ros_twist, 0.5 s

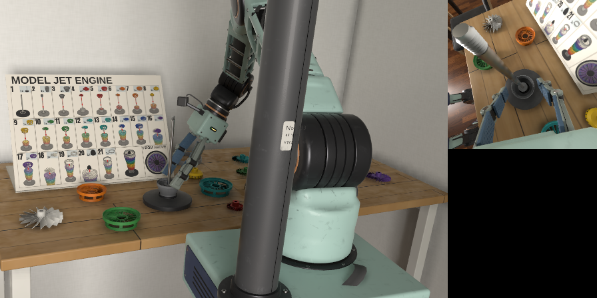R 616 23 834, 3 50 -87, 100 -4 1, 76. Base. Camera -577 409 1300, 88 -38 -30, -37 -93 10

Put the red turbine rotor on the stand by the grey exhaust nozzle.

twist: {linear: {x: -0.060, y: -0.157, z: 0.033}, angular: {x: 0.01, y: 0.01, z: -0.18}}
gripper: {position: 0.037}
cmd_vel: {linear: {x: 0.000, y: 0.000}, angular: {z: 0.000}}
